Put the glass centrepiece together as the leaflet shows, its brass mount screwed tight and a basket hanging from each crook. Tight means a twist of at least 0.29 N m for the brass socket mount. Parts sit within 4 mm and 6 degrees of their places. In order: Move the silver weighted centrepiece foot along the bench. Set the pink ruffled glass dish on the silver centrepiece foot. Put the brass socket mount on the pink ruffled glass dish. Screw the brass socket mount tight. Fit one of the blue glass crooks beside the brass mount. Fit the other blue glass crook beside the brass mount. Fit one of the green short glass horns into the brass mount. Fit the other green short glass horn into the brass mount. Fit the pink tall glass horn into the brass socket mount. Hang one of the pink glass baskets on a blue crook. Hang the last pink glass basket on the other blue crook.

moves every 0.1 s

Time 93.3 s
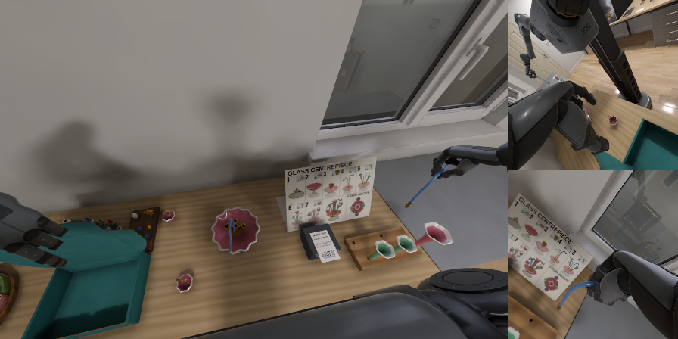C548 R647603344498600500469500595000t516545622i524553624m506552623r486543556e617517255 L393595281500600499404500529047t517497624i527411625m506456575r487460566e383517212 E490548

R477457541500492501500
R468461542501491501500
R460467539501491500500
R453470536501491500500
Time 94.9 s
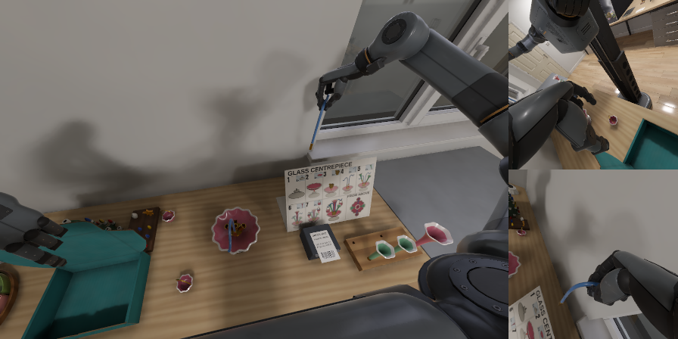C548 R558571383498600499427499569000t516545622i524553624m506552623r486543556e610547294 L393595281500600499404500529047t517497624i527411625m506456575r487460566e383516212 E490548

R434500495500491500500
R436502492500492501500
R436505489500492501500
R437507486500491501500
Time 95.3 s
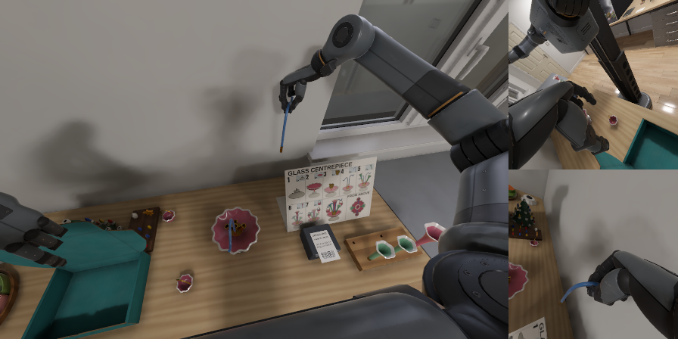C548 R525572380498600498418500557000t516545622i524553624m506552623r486543556e600550305 L393595281500600499404500529047t517497624i527411625m506456575r487460566e383516212 E490548

R439509482501491501500
R441512477501491500500
R444515472500491500500
R448520466500490501500
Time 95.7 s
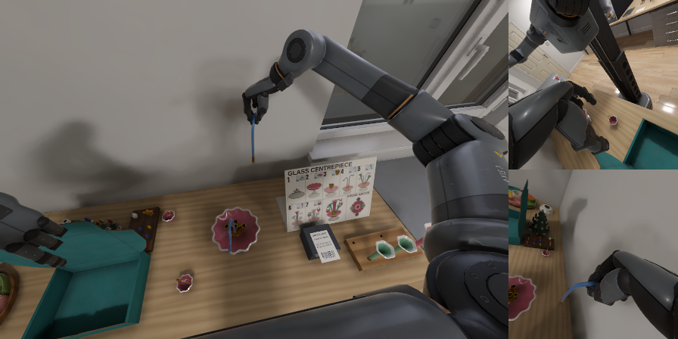C548 R499578370498600498411499545000t516545622i524553624m506552623r486543556e590553313 L393595281500600499404500529047t517497624i527411625m506456575r487460566e383516212 E490548

R455525461500490501500
R465530458500491500500
R473536456500491500500
R481543456500492501500
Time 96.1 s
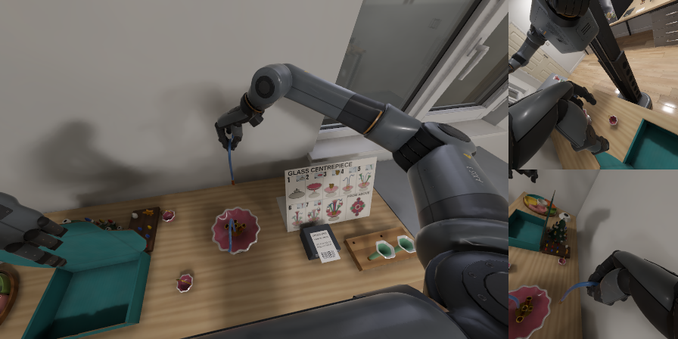C548 R482591352499600498405499532000t516545622i524553624m506552623r486543556e585559315 L393595281500600499404500529047t517497624i527411625m506456575r487460566e383517212 E490548

R489548460500494501500
R494552469499495501500
R498554481e503520493
R500547491500499500500
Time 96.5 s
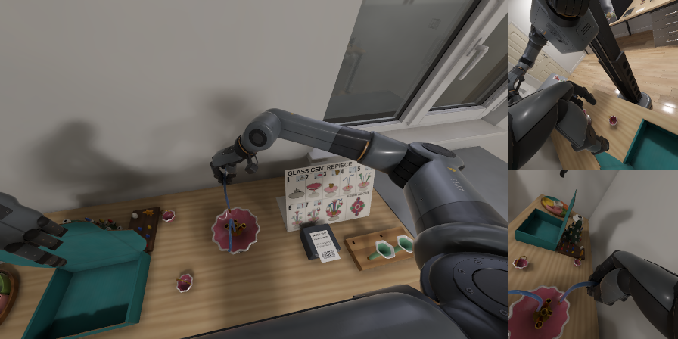C548 R478614339498600497403498525000t516545622i524553624m506552623r486543556e587568312 L393595281500600499404500529047t517497624i527411625m506456575r487460566e383517212 E490548

R500535497
R500522499
R500509500
hold
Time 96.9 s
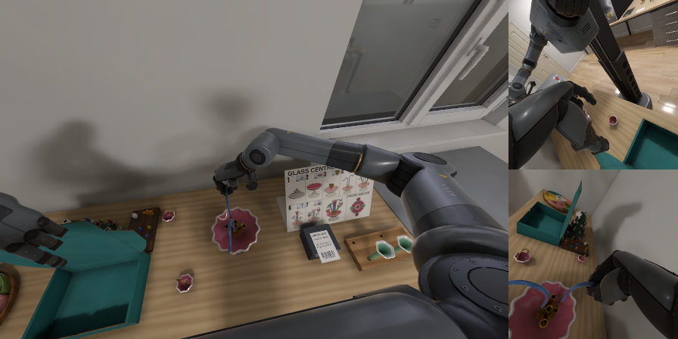C548 R478624338498600498403499525000t516545622i524553624m506552623r486543556e587572310 L393596281500600499404500529047t517497624i527411625m506456575r487460566e383517212 E490548

hold
hold
hold
R503500499500501500500
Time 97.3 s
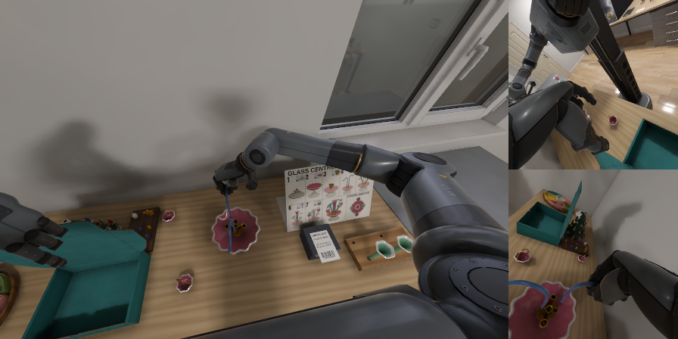C548 R478624338498600498403499525000t516545622i524553624m506552623r486543556e587572310 L393596281500600499404500529047t517497624i527411625m506456575r487460566e383517212 E490548

R506501499500503500500
R507501499500504501500
R508501498500503501500
R506503499500503500500
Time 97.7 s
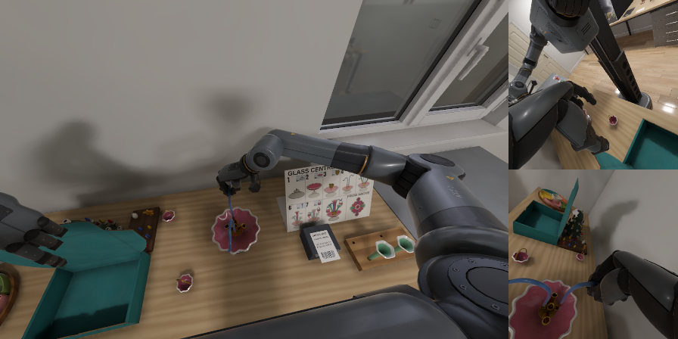C548 R481625337497600498404498529000t516545622i524553624m506552623r486543556e590572309 L393596281500600499404500529047t517497624i527411625m506456575r487460566e383517212 E490548

R504504500e503506496
R502505500
R500505499
R499503500
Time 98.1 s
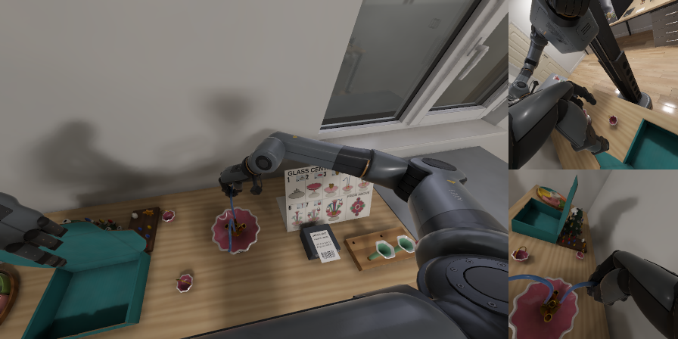C548 R482627337497600498405498531000t516545622i524553624m506552623r486543556e590574308 L393595281500600499404500529047t517497624i527411625m506456575r487460566e383517212 E490548

R500501500
hold
hold
R500503500
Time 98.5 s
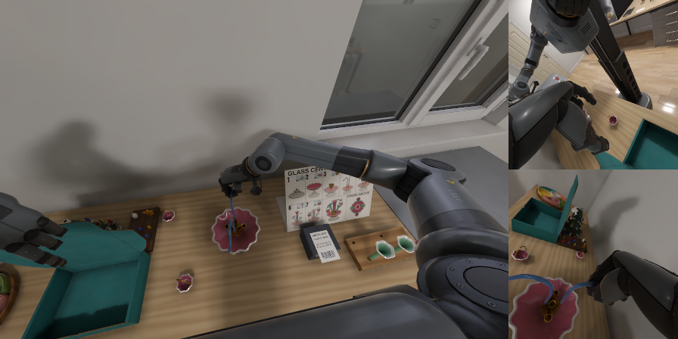C548 R482627337497600498405498531000t516545622i524553624m506552623r486543556e590574308 L393595281500600499404500529047t517497624i527411625m506456575r487460566e383517212 E490548

R500506500
R501506503
R501505505
R500504506
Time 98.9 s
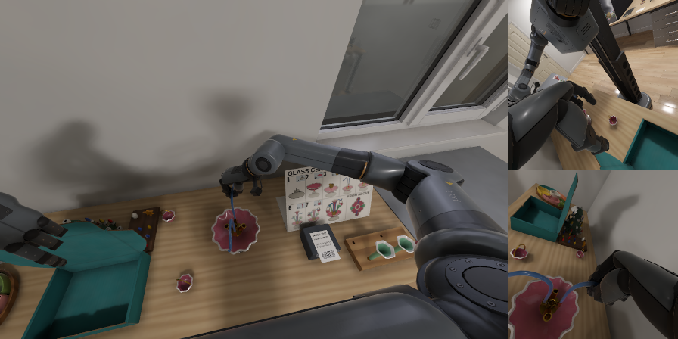C548 R482630338497600498405498531000t516545622i524553624m506552623r486543556e590575307 L393595281500600499404500529047t517497624i527411625m506456575r487460566e383517212 E490548

R500503507
R501503508t502511496i499492497m500496498
R501503507t502505498i500495498m500498499
R500505505t501503499i500496499m500499500
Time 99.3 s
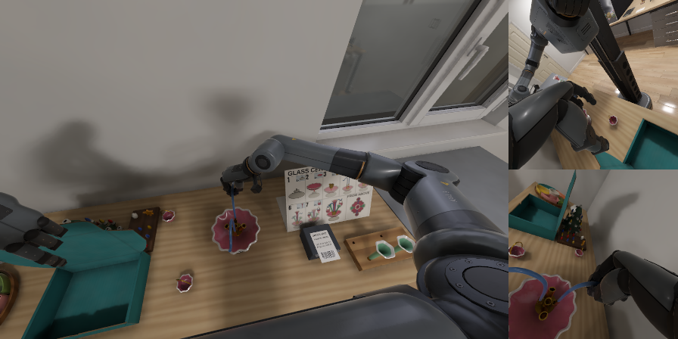C548 R483631342497600498405498531000t516545622i524553625m506552623r486543556e589576308 L393595281500600499404500529047t517497624i527411625m506456575r487460566e383517212 E490548

R500507502
R500508501
R500507500
R500507500t502505498
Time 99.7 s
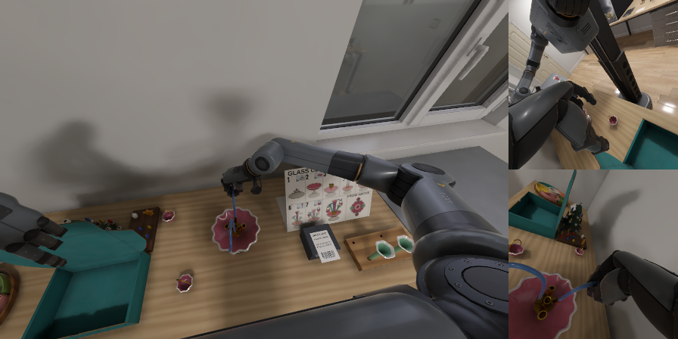C548 R482634342497600498405498531000t516544622i524553625m506552624r486543556e588577307 L393595281500600499404500529047t517497624i527411625m506456575r487460566e383517212 E490548

R500508500i500495498
hold
hold
Rt501506498m500498499
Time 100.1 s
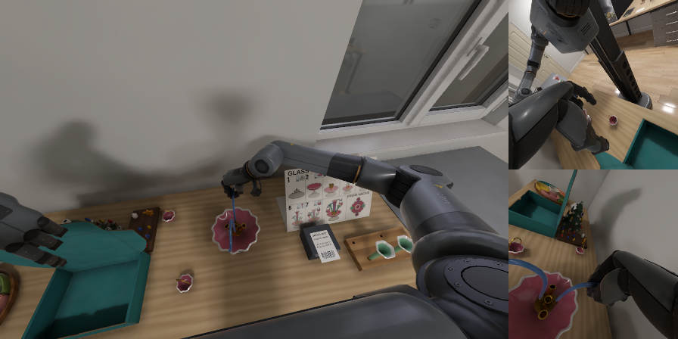C548 R482636342497600498405498531000t516543622i524553625m506552624r486543556e588578307 L393595281500600499404500529047t517497624i527411625m506456575r487460566e383517212 E490548

hold
Rt501505498i500496498
Rt501502500i500499500m500499500
R501499500t500499500i500501500m500501500
Rt500498500i500501500m500502500
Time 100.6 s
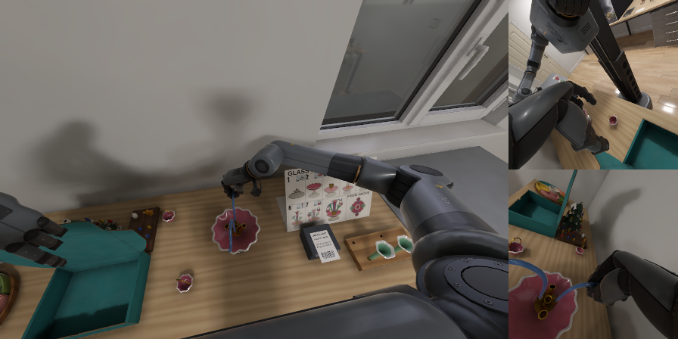C548 R482636342497600498405498531000t516543623i524554625m506552624r486543556e588578307 L393595281500600499404500529047t517497624i527411625m506456575r487460566e383517212 E490548

Rt500498500i500502500m500503500
Rt500491501i501508500m500508501r500498504
Rt501489501i501509500m500510501r500499505
Rm500510501r500499505
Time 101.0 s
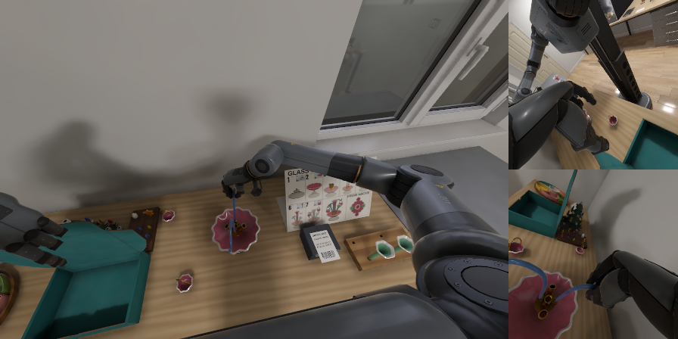C548 R483636342497600498405498531007t516536623i525560625m506560624r487541559e588578307 L393595281500600499404500529047t517497624i527411625m506456575r487460566e383517212 E490548

Rt500494500m500506500r500499506
Rt500497500m500502500r500499505
R500498500m500499500r500499504
R503489499500501499500r500500502
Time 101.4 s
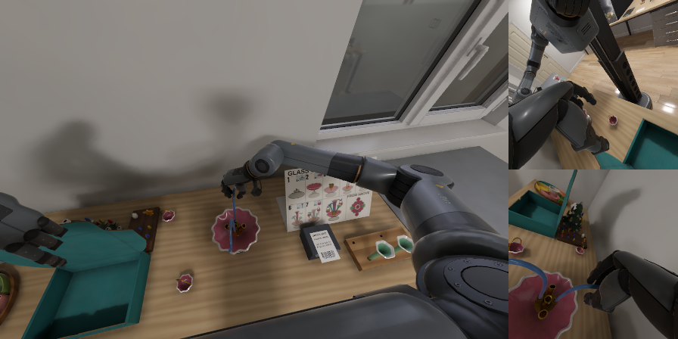C548 R483636342497600498405498531018t517530623i525564625m506565625r487540566e588578307 L393595281500600499404500529047t517497624i527411625m506456575r487460566e383517212 E490548

R506478499t500497500i500503500m500502500
R505471500500500499500t500491501i501509500m500508500
R506469500t500486500i501514500m500514499
R513474498500496500500t500483500i502517500m500517500
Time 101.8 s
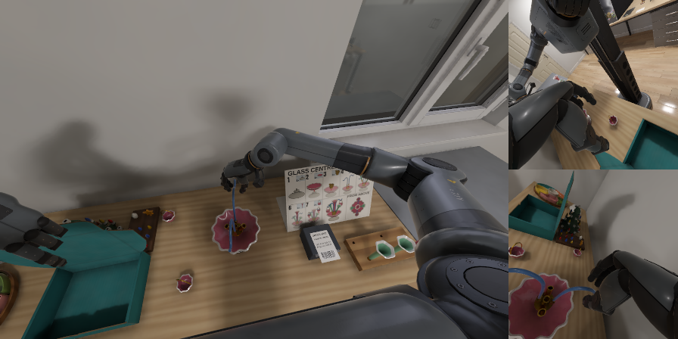C548 R485624342499600498405499531033t517522624i526572625m506572625r487540566e591573308 L393595281500600499404500529047t517497624i527411625m506456575r487460566e383517212 E490548

R523482495500491500500t500482500i502517500m500517500
R536489492500486500500t500483500i502516500m500515500
R546494490500482501500
R552497488500480502500
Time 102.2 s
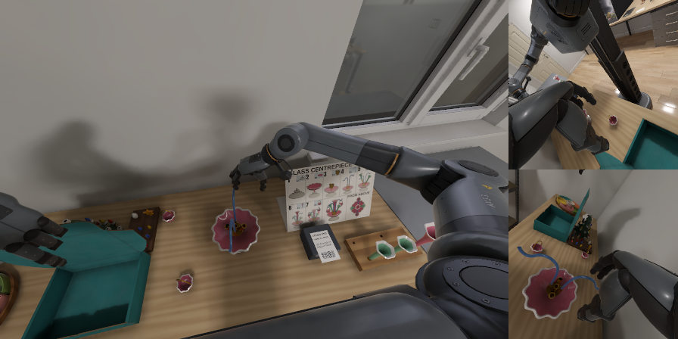C548 R500619339498600498401499512072t517502624i528592625m506592625r487540566e602569300 L393596281500600499404501529047t517497624i527411625m506456575r487460566e383517212 E490548

R555501488500479501500
R558503487500478501500
R558505487499477501500
R560507487499476501500
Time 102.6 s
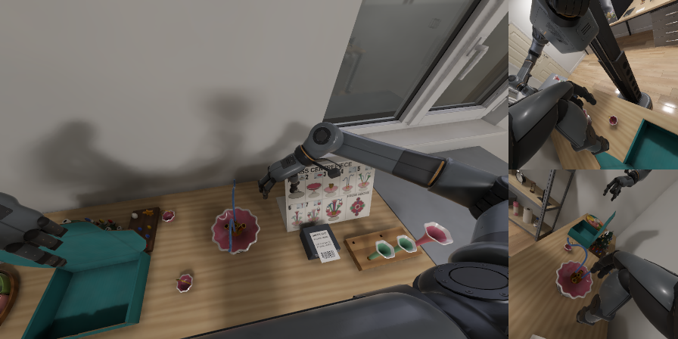C548 R524619333497600498402496479076t517500624i528593625m506593625r487540566e614565287 L393595281500600499404500529047t517497624i527411625m506456575r487460566e383517212 E490548

R562508487499476501500
R561509486499476501500
R562510486499476501500
R562511487500476500500
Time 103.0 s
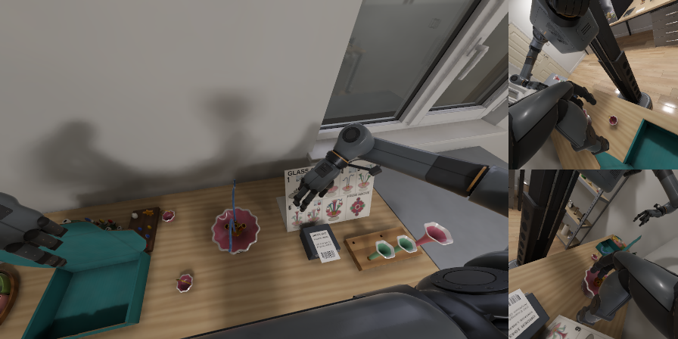C548 R550623327495600496416494446076t517500624i528593625m506593625r487540566e620559277 L393595281500600499404500529047t517497624i527411625m506456575r487460566e383517212 E490548

R562511487499476500500
R561512486499476500500
R561513486499476500500
R562514486499476500500
